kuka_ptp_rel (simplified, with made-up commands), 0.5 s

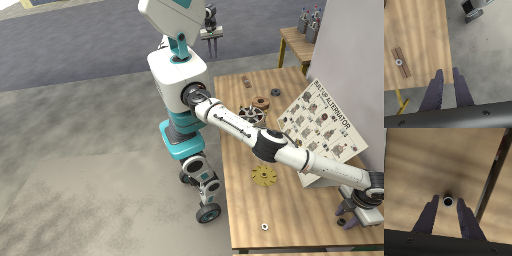R joints 94 74 -123 36 -65 74 -25, 354 -743 33, 0 0 -100, -29 -96 0, 38. L joints 106 68 -82 119 -72 107 -57, 360 299 246, 0 0 -100, -93 36 0, 20. Torso joints 396. Base. Camera -141 -849 887, 15 69 -71, 91 -37 -16

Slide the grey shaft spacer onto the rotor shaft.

R: PTP_REL {A1 -1.35, A2 -0.49, A3 0.13, A4 -0.77, A5 1.08, A6 -0.57, A7 -0.49}
R: GRIP(0.1)
L: PTP_REL {A1 0.00, A2 -0.07, A3 -0.01, A4 -0.04, A5 0.00, A6 0.01, A7 0.02}
